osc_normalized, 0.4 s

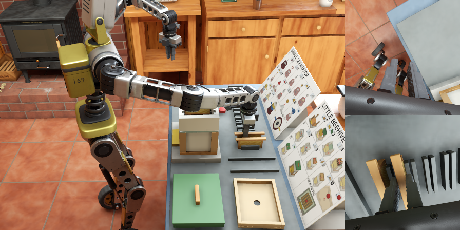R 578 -330 879, 0 0 -100, 34 94 0, 13. L 400 160 1053, 0 0 -100, 50 -86 0, 18. Base. Camera -65 -1314 1877, 24 75 -61, 95 -32 -4

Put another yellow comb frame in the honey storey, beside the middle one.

[0.000, 0.000, 0.200, 0.000, 0.000, 0.000, 1.00, 0.000, 0.000, 0.000, 0.000, 0.000, 0.000, 0.67, 0.000, 0.000, 0.000]
